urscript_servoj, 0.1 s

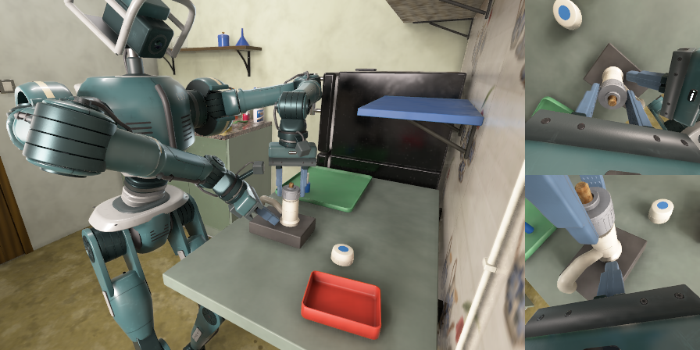R joints 98 10 -117 118 -150 47 -93, 385 120 950, 44 58 -68, 80 -60 1, 0. L joints 104 44 -100 114 -81 86 -166, 409 159 1022, 1 0 -100, -81 -58 -1, 45. Torso joints 417. Base. Camera 756 -373 1308, -59 72 -36, 77 64 0
servoj([1.7025, 0.1662, -2.0382, 2.0573, -2.6184, 0.8282, -1.6205]) # right
rq_move(255) # right
servoj([1.8212, 0.7682, -1.7448, 1.9847, -1.4168, 1.5005, -2.8924]) # left
rq_move(150) # left
set_torso([0.417])
set_base([0.000, 0.000, 0.0000])

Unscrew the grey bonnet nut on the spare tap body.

servoj([1.6907, 0.1506, -2.0588, 2.0322, -2.5928, 0.8138, -1.6311]) # right
rq_move(254) # right
servoj([1.8172, 0.7700, -1.7425, 1.9715, -1.4065, 1.5020, -2.9074]) # left
rq_move(243) # left
set_torso([0.416])
